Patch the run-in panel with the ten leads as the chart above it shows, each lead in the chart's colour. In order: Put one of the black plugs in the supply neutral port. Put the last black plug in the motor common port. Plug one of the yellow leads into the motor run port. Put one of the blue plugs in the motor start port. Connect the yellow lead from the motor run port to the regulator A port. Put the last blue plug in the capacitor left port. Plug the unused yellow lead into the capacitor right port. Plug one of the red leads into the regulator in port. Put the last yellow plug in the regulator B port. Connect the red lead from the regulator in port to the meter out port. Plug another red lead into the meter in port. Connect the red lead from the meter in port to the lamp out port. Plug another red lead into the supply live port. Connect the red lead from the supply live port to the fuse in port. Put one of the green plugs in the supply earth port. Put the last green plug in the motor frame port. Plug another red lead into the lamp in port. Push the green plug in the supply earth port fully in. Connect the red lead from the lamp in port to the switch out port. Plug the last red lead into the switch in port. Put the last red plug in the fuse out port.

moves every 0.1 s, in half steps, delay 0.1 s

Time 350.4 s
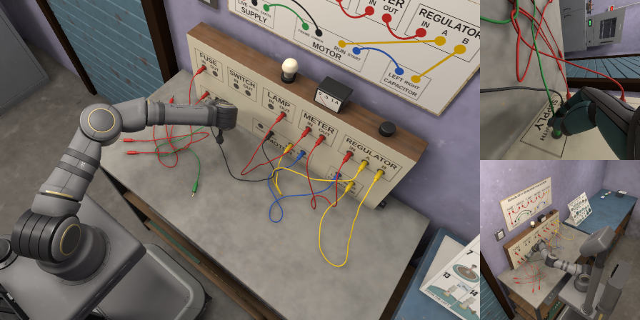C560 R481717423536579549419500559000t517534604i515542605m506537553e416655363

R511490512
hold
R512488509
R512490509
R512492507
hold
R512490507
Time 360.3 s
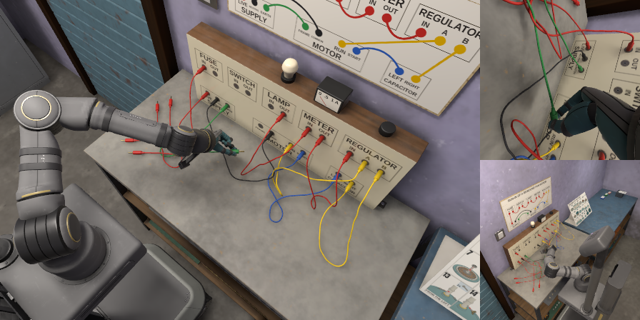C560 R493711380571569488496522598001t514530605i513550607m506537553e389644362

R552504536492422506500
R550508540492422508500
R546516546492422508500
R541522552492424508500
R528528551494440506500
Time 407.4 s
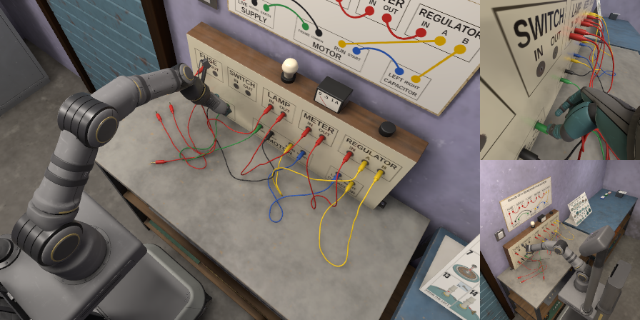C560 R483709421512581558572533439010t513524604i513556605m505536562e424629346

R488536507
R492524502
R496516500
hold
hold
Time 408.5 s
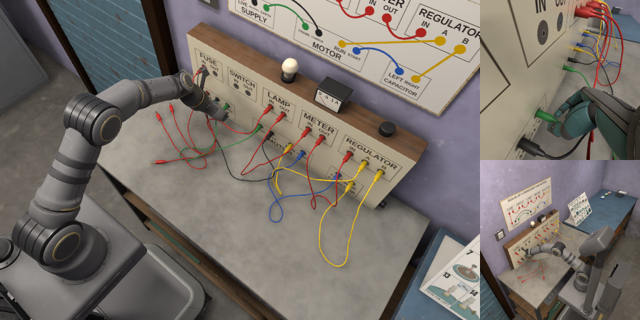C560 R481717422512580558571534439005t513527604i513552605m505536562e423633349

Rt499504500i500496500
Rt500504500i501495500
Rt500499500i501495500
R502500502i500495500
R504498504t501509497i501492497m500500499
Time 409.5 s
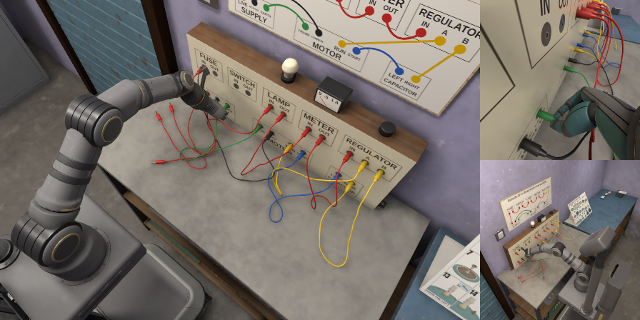C560 R481717423512581558571534438000t511533604i514547605m505536559e424634350

R511496516m500500497
hold
hold
R509496516m500500497
hold
hold
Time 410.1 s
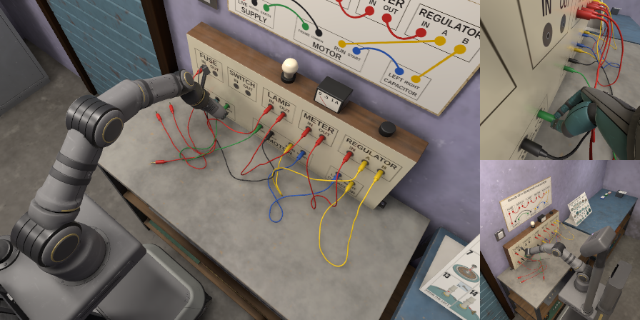C560 R481717423512581557571534438000t511533603i513547605m505537555e424634350

R504500506t505522490i505477488
R500502496t503509496i502490495m500500502
R500500494t502493500i500506499m500500506
R500498494t501487501i499511500m500500505
R504486494t501486501i499513501
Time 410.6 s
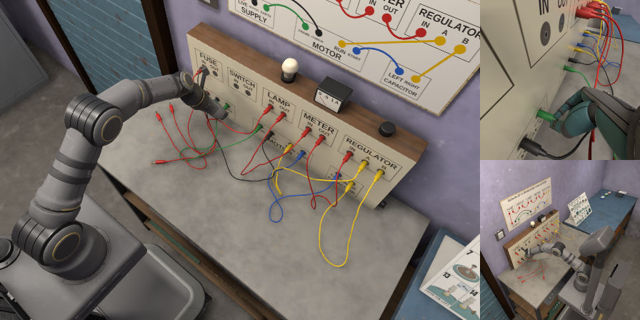C560 R481717423512580558571534439000t512531603i514549604m506536557e424633349

R506472492m500500502
R507442486t500496500i500503500m500500502
R507416476500496500500
R496400462504480496500m500500502
R482404449510460492500
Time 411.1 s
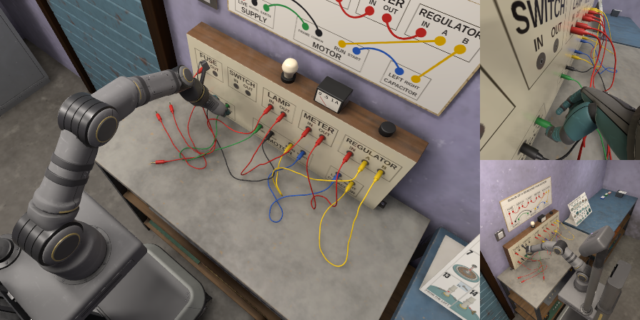C560 R482707420511580559572534440016t513519604i513559605m506536561e423629346

R459432440513442485500
R441462437517434481500
R439490447513442483500
R450504460511456487500
R463510472508466490500
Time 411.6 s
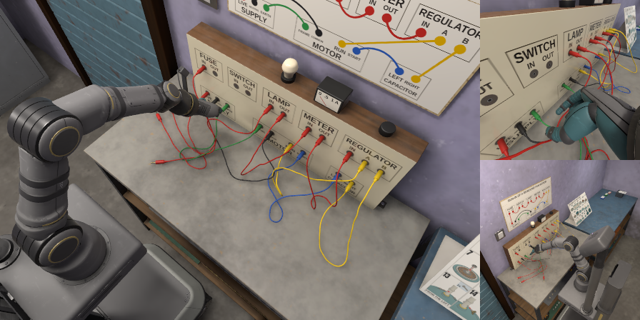C560 R473696409496574567592529473015t513520604i513559605m506536562e416613329

R471510477506472492500
R469516477502472496500e451494512
R467516476504470494500
R459516472507456486500
R452514464511442479500
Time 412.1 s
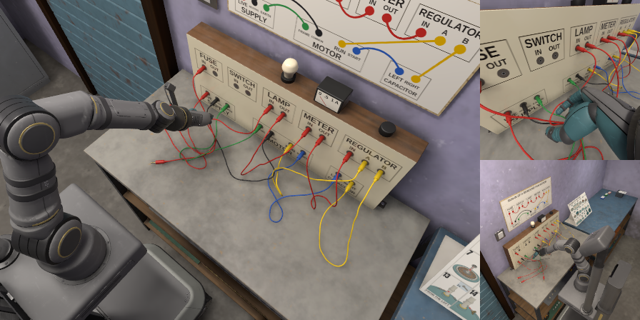C560 R466700404485572568597525495015t513520604i513559605m506536562e408610328

R446518459511430477500e480500505
R444520457509424482500e510500498
R444524461507422484500e526504503
R446524462505420488500e531510513
R446526466504420490500
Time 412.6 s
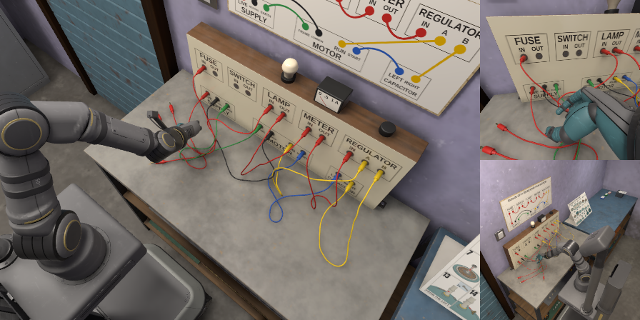C560 R454703396464571560590511542015t513520604i513559605m506536562e403610330

R448524466502420494500
R450526468502420496500
R450528468502418498500
R453534472502418498500
R455542474502418498500
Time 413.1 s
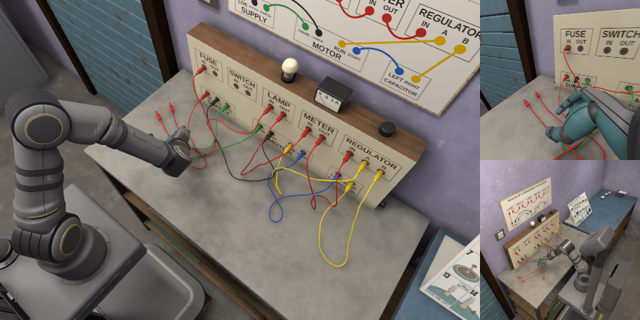C560 R443709389440573534554505584015t513520604i513559605m506536562e410614336

R459554478504420498500
R463566482506422498500e539572562
R467578488508430498500e539580562
R474584491506442498500e533580555
R482580495504462498500e528568541
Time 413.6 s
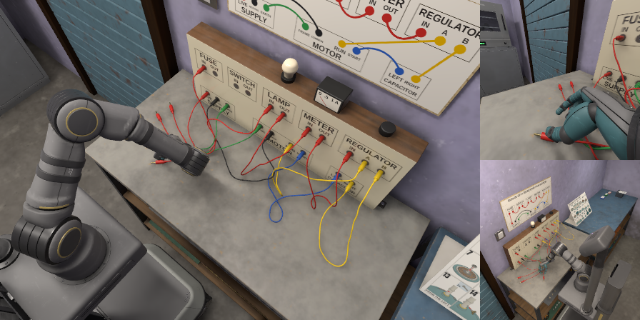C560 R434721384433574501503502600015t513520604i513559605m506536562e418626347

R488568497e521554529
R494548498e513536517
R498532498
hold
hold
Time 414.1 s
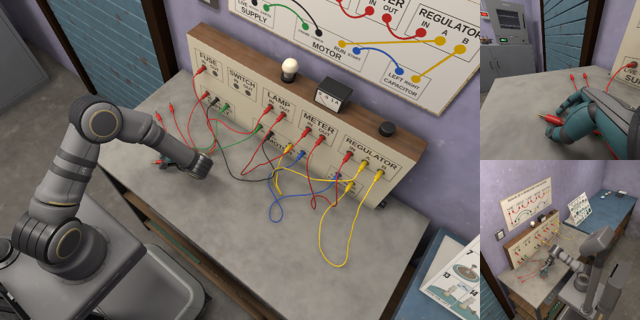C560 R432733383433574494491500600015t513520604i513559605m506536562e422637353

Rt500503500i500497500
Rt500511498i501489498m500500498
Rt501519495i502481495m500500497
Rt501519494i502482494
Rt500513496i501489496m500500497
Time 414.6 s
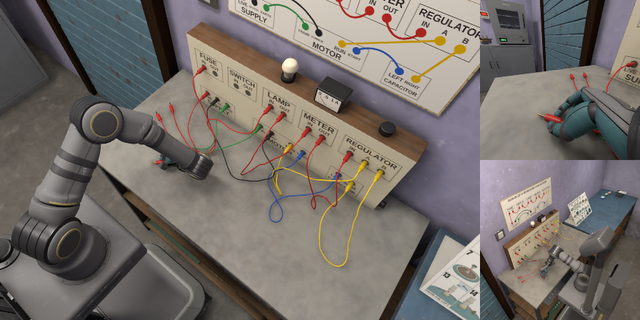C560 R432733383433574494491500600002t515529603i514549603m506536560e422637353

R500502500t499510497i501491497m500500497
Rt499511497i501490497
Rt500511497m500500497
Rt500512496i502489496
Rt500513496m500500497
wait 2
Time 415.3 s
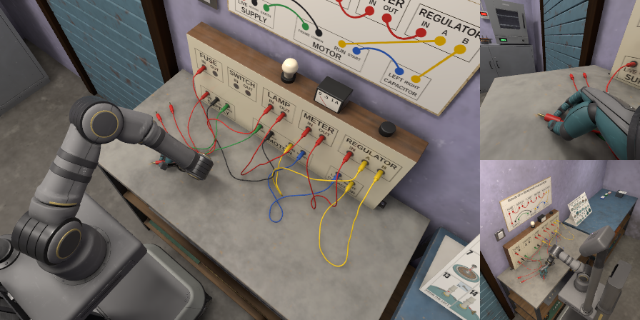C560 R432733383433574494491500600001t515529603i514549604m506536554e422638353

R500490500
R504472498i501488496m500501499
R512442497500516500500t499512496i501489496
R524414497500534500500t500506498i501494498
R536402498498554498500t500502499i501497499
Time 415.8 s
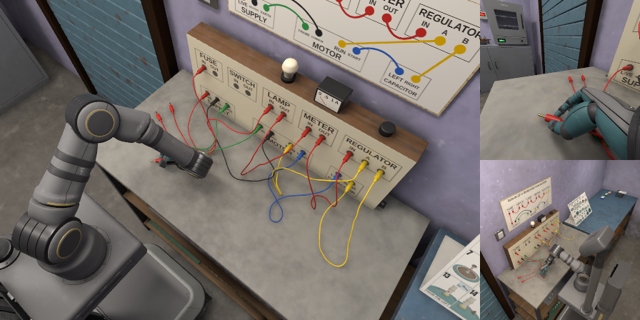C560 R433728383433575496495501600001t513530603i513550604m506537553e421635352

R544404502498566498500e457414438
R552414506498572498500t500504499i500495499e455422438
R558424507498576500500t501505499
R562434509498576500500
R565442511496576500500
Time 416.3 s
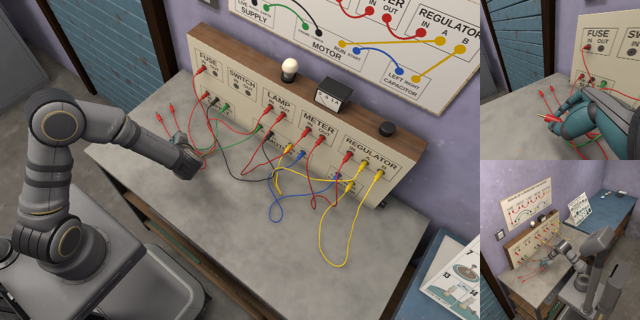C560 R443710385439576525540502592002t513529603i513550605m506537553e414618340

R565448513496576498500t501506499i501494498
R565450515496576498500
R565452517498576498500t501508498i501492497
R565454517498576498500t501510497i501490497
R565456517496574498500t501511496i502489496
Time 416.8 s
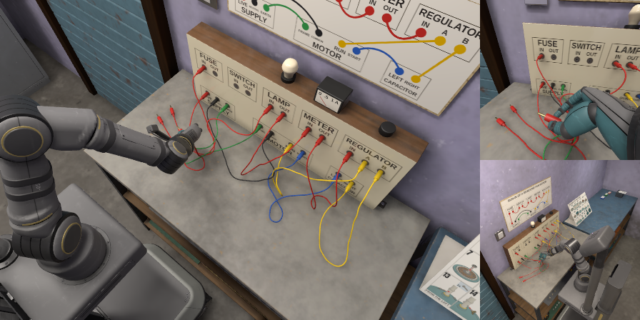C560 R457700389460577550581503559002t514529604i513550604m506537553e406609327

R565456517496574496500t501513495i502487495
R565456519496576496500t501515494i502486494
R565456519496576498500i502485494
R565456521496576500500i503485494
R565456523496574500500e453520560
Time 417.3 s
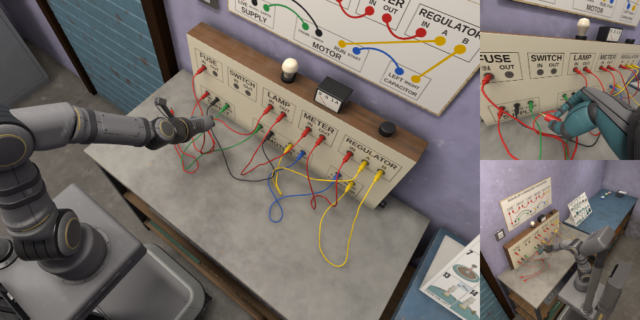C560 R471691393491578561599503510001t514530604i513549604m506537553e402606321

R571454529496574496500e465528570
R576454532496576494500e487534573
R582466542496576494500e514544581
R584482550496576496500e538558592
R573506553498562498500e550564588
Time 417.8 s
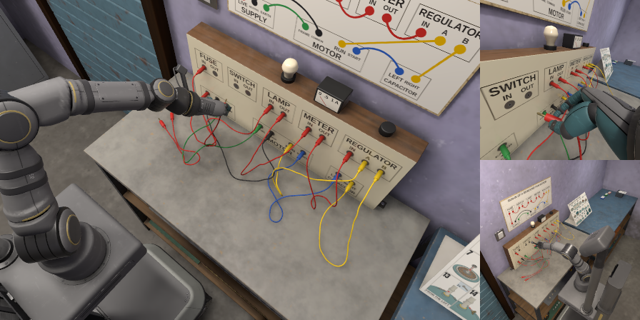C560 R486683399523580555591501460001t514530604i515549605m506537553e397611333

R554524547498544498500e551560572
R534526532500524498500e538544544
hold
R508506506t502514495
Rt501508498i500490497
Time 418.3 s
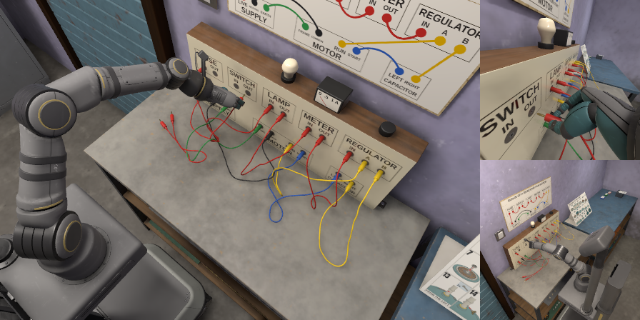C560 R495686406537580547578500438001t514530604i515549605m506537553e405622346

R502500500500500500500t501505499i499494498
hold
hold
hold
hold
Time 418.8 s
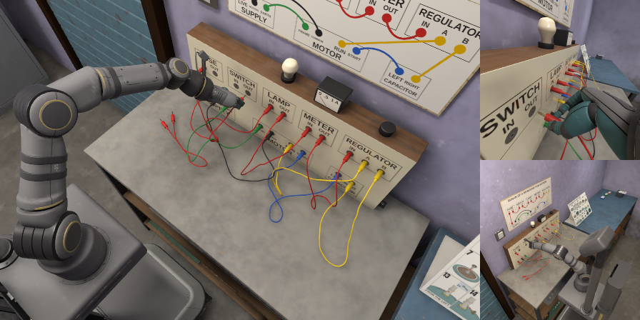C560 R495687407537580547578500438002t514529604i513549605m506537553e405622347

hold
hold
hold
hold
hold
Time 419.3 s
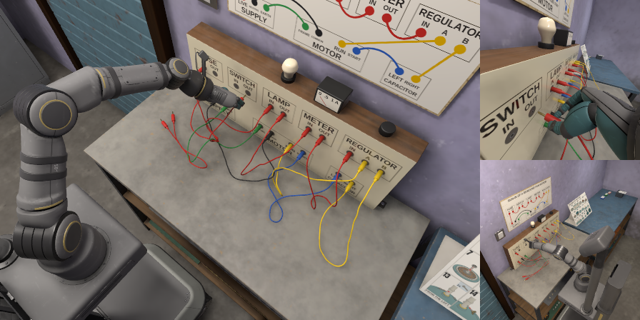C560 R495687407537580547578500438002t514529604i513549605m506537553e405622347

hold
R504502504500498500500
R506504508500494500500t501508498i501493498
R508504510e516502499
R508504508e516500497
R508500508t500508497i501491497
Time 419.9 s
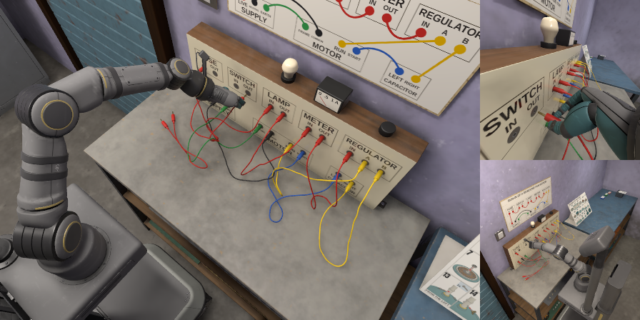C560 R496687408536580547580500439002t514529604i513550605m506537553e406622347

R508500508
R506498508
R506498506
R504496504
R504494504
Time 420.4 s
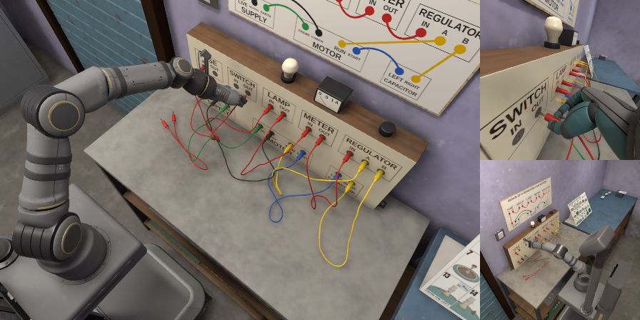C560 R497687409536580547580500440002t514529604i513550605m506537553e409623347

R504496504
hold
hold
hold
hold
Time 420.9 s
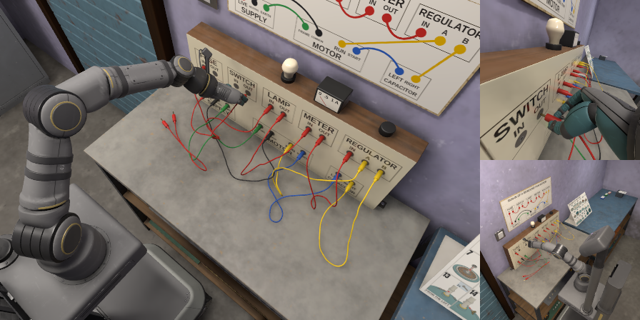C560 R498687410536580547580500440002t514529604i513550605m506537553e409623347

hold
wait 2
R504500502
R506500504
R508500504t500509498
R508500504t501510497i502490496
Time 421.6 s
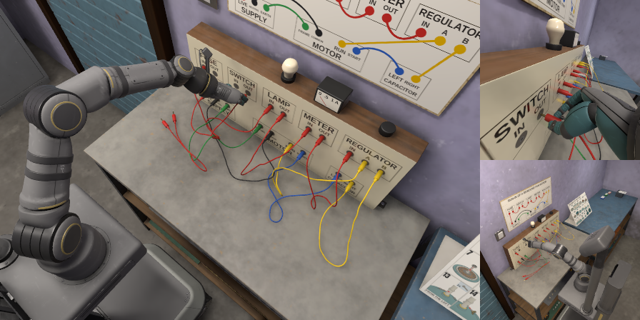C560 R498687410536580547580500440002t514529604i513550605m506537553e409624348

R506502506t501512496i502488495
R502502506t502514495i503486495
R500500508t502516494i503484494
R502498506t503518493i503482493
Rt503520492i503480491
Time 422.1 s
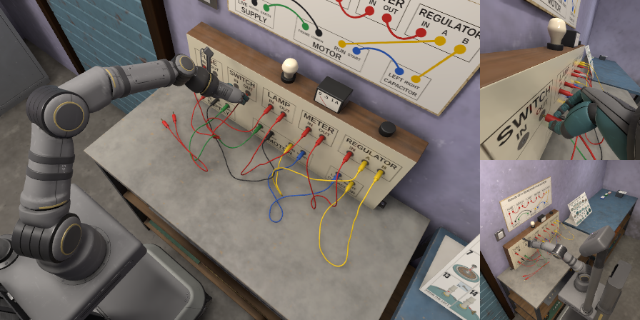C560 R499687411536580547580500440001t513530604i514549605m506537553e410624348

R506498504
Rt502519492
hold
hold
R502502502t502515495i503485494
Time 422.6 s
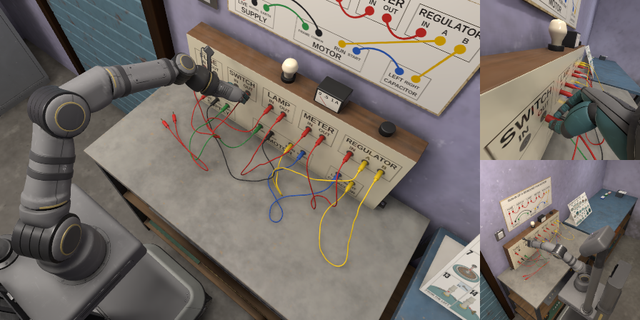C560 R499686411536580548580500440000t513531604i513549605m506537553e410625348

R500502500500500500500t501505498i501495498
R498504496500502500500t500499500i500501500
R494504490502506500500t500499500i499501500
R489504484502510498500t500498500i500501500
R485504481504510498500t500498500i500502500
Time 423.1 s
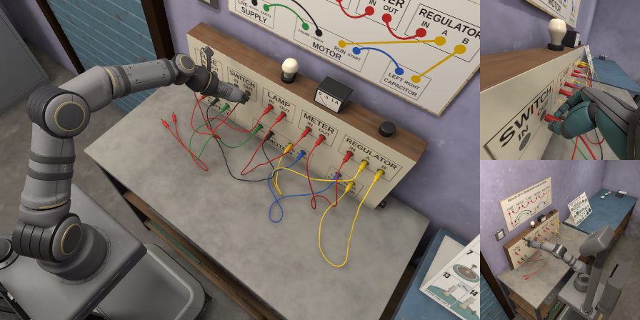C560 R499687411537580547579500439003t514529604i513551605m506537553e410624348

R489502482502508498500t500497500i500503500
R494500490
Rm500500501
Rt500498500m500499505
Ri500501500m500500506
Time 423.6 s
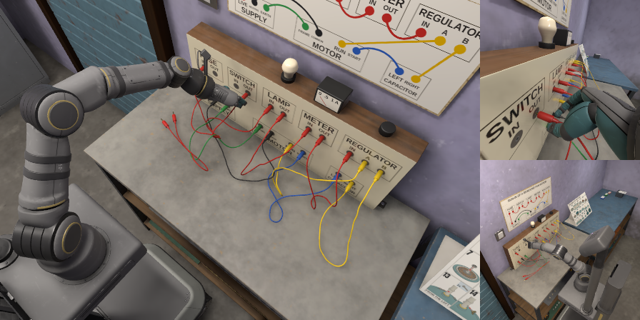C560 R497687408540579547576500435008t513525604i513554605m506537553e408623348

Rt499499500m500499507
hold
Rt500502500i500498500m499500504
R500500498t500505500i500496500
R500502498i500496500
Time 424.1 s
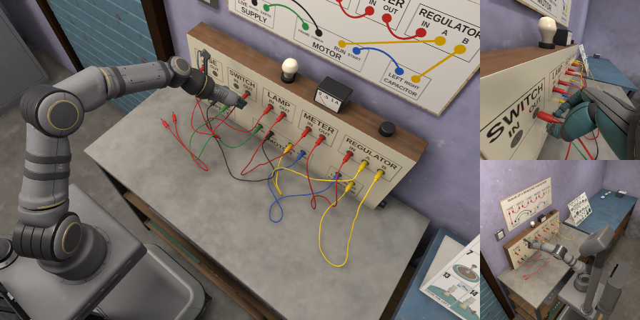C560 R497687408540579546576500435008t513524604i513555605m506536561e408623348

Rt500504500i500495500m500500501
Rt499504500i500495500
Rt500504500i501495500
Rt500504500i501495500
Rt501504499i501495499
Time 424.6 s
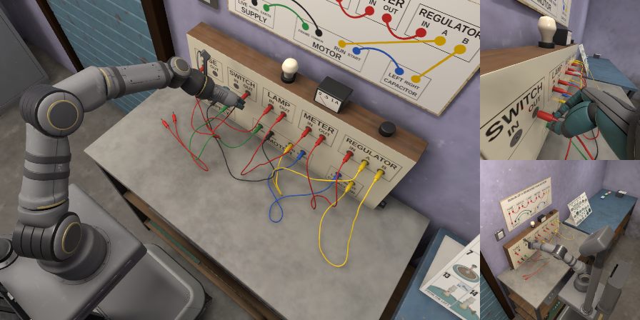C560 R496687408540579546576500435000t512530605i513548606m505536562e407623348

Rt502511496i502488495m500500498
Rt502518492i503482491m500500497
R502498500t502516493i503484492
R506496506t501511496i501489496m500500497
R509496512502500500500t501511496i502488495m500500497
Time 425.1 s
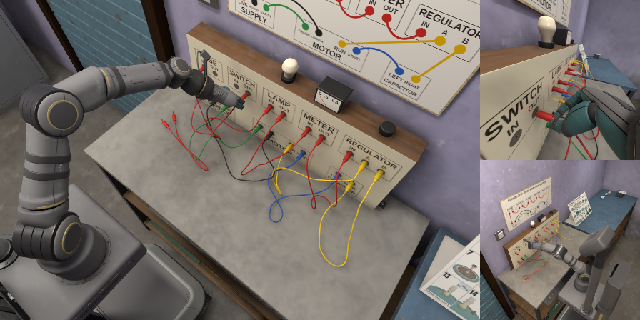C560 R496687408540579546576500435000t513532604i514546605m505536560e407623348

R511496518t501513496i502487495
R511496522t502516494i503484493m500500497
R509496526t503518492i504481491
R507496526t504520491i504478489m500500497
Rt505523489i505476487
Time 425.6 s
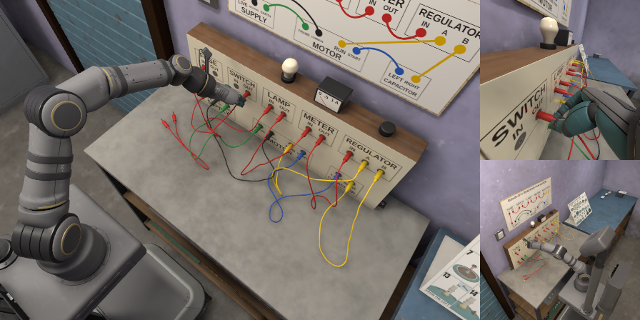C560 R498687410540579546575500434000t511533604i513547605m505537556e409625349

R507498518t505525488i506473485m500500498
R509498518t505524488m500501498
R507498518
Ri506472485
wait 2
R504500506t505521490i505475487
R502500496t503508496i502488494m500499504
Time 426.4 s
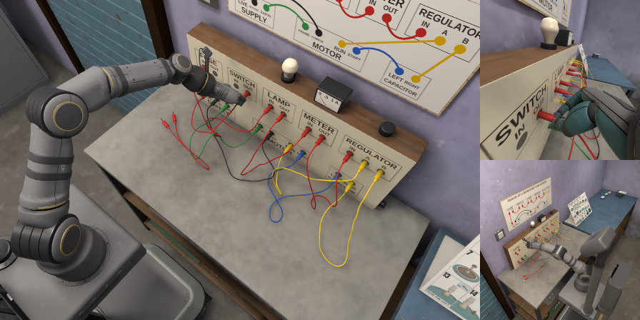C560 R497687410540579546575500434000t510534603i513548606m505538553e409625349

R502500494t502492500i500505499m500498506
R500496494t501487501i499511500m500499505
R491478488t501486501i499513500m500500503
R479456481500498500500t501489501i499510501m500500502
R451436470500488500500t501496500i500504500m500500502e461444444
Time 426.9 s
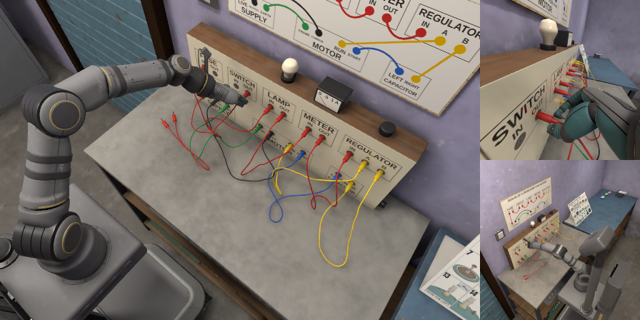C560 R497685409540579547576500435013t512522604i513558605m505536559e408623348

R420432464502476500500i500500501m500500502
R390464467502464500500t500501500i500499500m500500502
R373506478502458500500m500500502
R368548496502456500500
R369570514502452500500
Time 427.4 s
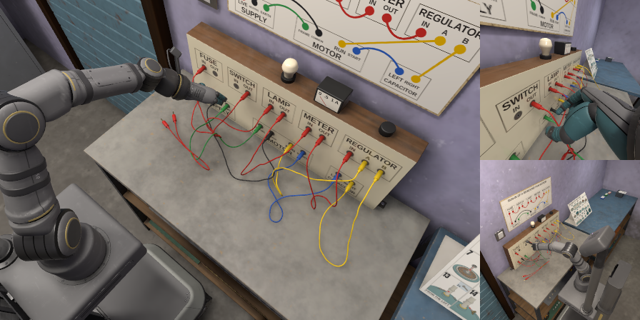C560 R478678403531578555587500451015t513520604i513559605m505536561e399611333

R375580530504450500500
R382586542504450500500
R392590555504450500500e456522542
R403596565504450500500e457534562
R415602574502450502500e478544575
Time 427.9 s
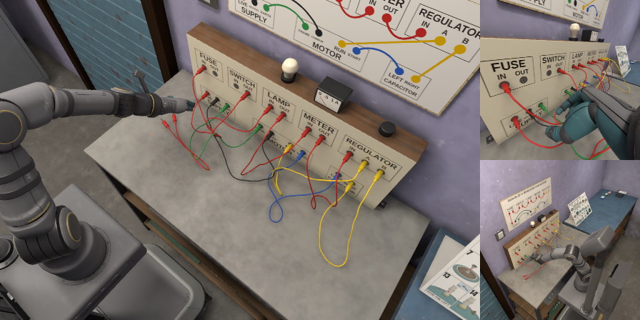C560 R453694411511576564598500483015t513520604i513559605m505536562e393610330

R429610575502452502500
R449620568502456502500
R465624556504460502500
R478616541504468502500
R487600527504478502500
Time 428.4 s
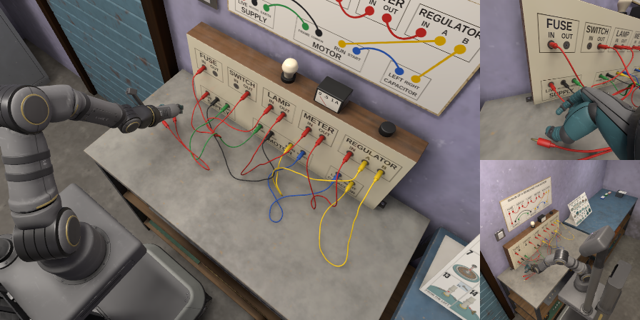C560 R440717424491576565599500513015t513520604i513559605m505536562e394620346

R495578516504488502500
R498560508
R500542504
R500528504
hold
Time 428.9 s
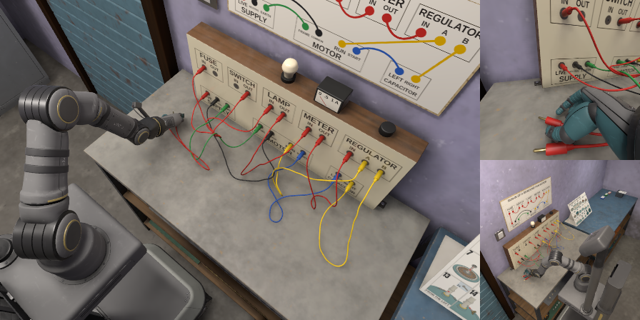C560 R438732427486574565598500521015t513520604i513559605m505536562e401630355

R502506500
hold
Ri500499500
Rt500506499i501494499m500500499
Rt500511498i501489498m500500498
Rt500515496i501485496m500500497
R502502500t500514496i501487496m500500497
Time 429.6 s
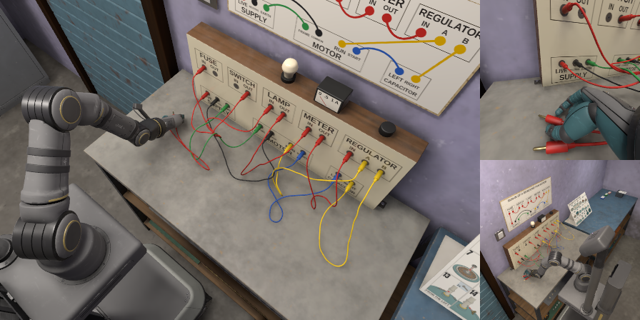C560 R439733427486574566598500521009t514523604i514555605m505536561e402632356

R502502500t499511497i501490497m500500497
Rt500510497m500500497
Rt500511497
Ri502490497m500500497
Rt500512496i502489496
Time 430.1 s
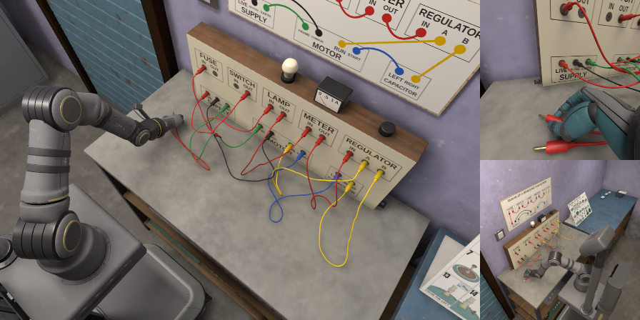C560 R439733427486574566598500521001t514529603i513549604m506536557e402632356

hold
R502494498m500501498
R502476496
R506446490498504500500
R509408480498514500500t500507498i501493498m500501499
R514384465498526500500t500503499i500497499
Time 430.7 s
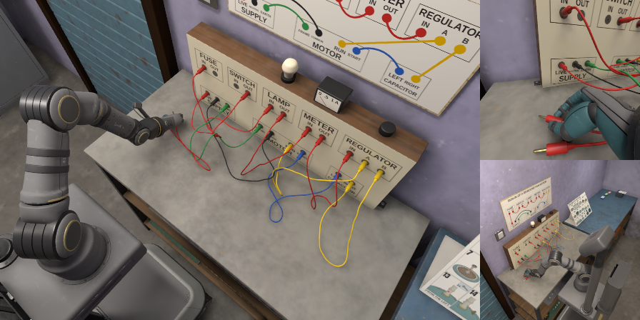C560 R439730427486574565598500520001t514529603i514549604m506537553e401629354

R520374451496536500500t500504499i500496499e424428425
R531380436496542500500t501506498i501494498
R545390428496546502500t501508498i501492498
R561400427496548502500t501510497i501491497
R577408432496550502500t501511496i502490496
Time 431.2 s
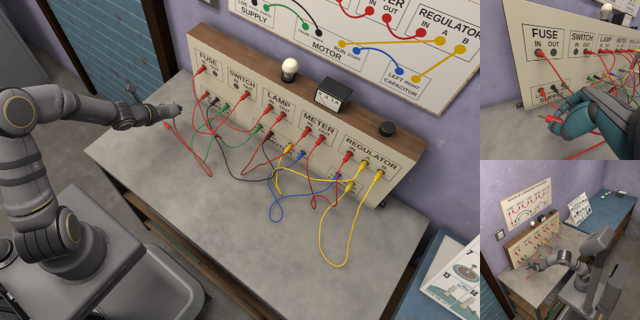C560 R444707417501576565600500498003t514529603i513549604m506538553e389616340

R589414442494550502500t501513496i502488495
R602418451492550502500
R610424465492550504500
R617430480492550502500t501508498i501493498
R620446502494548502500t501504499i501497499
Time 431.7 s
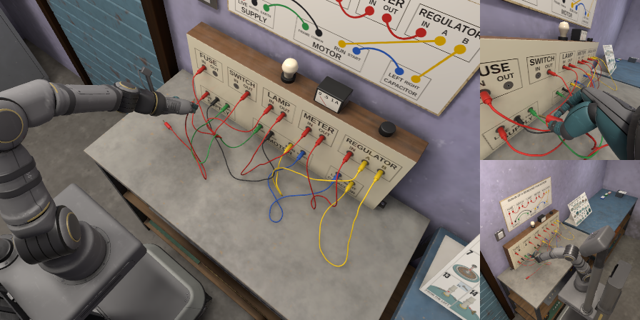C560 R462690406522578559593501464002t514529604i513549604m506538553e394610331

R619470528494544500500
R600498545496536500500t501505499i501495499
R573520553498524500500t501507498i501493498
R540526542t501508497i501491497
R519518525t501510496i501490496
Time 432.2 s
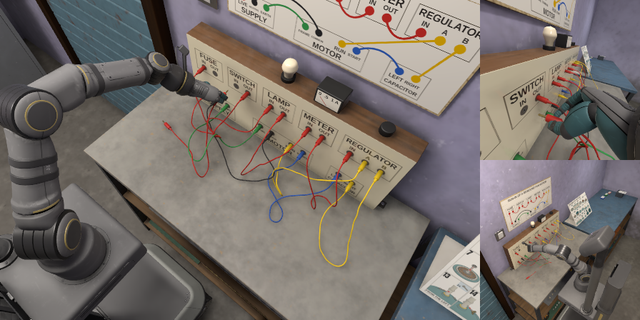C560 R484684410536581547579500439002t514529604i514550605m506538553e402619344

Rt501511496i502488496
R502502502t500506498i501494498
Rt500504499i500496499
hold
hold
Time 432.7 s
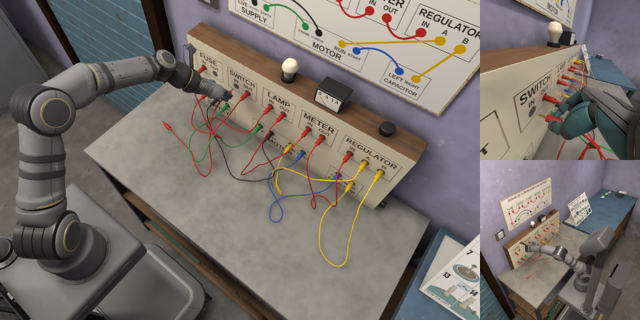C560 R487687414537580547578500438002t514529604i514550605m506538553e404622348

Rt500505499i501495499m500500501
R504498502500504500500t500507498i501493498
R508498510500508500500
R511498514500510502500i501492497
R513500517m500500499
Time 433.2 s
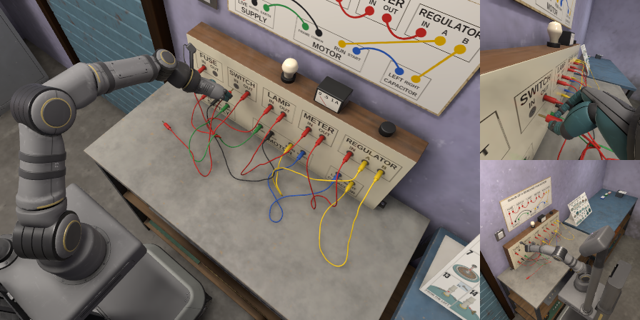C560 R487686414538580546577500436002t514529604i513550605m506538553e404623348

R513500513t501507498
R510500510i501493498
R506500508
hold
R504502504
